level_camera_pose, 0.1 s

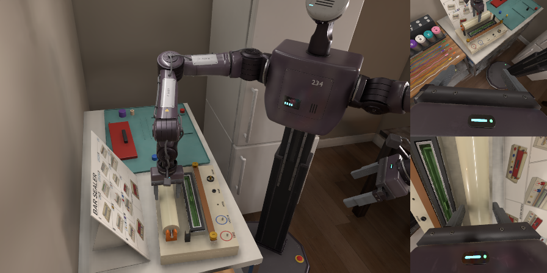R -85 840 826, 0 100 0, -98 0 -19, 64. L 411 542 589, -59 74 33, 49 0 87, 110. Base. Camera 1830, 4 57 82, 100 -6 0
R479710457500600500402500481064 L603636397441574533549500587110 B500500500

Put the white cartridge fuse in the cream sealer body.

R479703457500600500402500481064
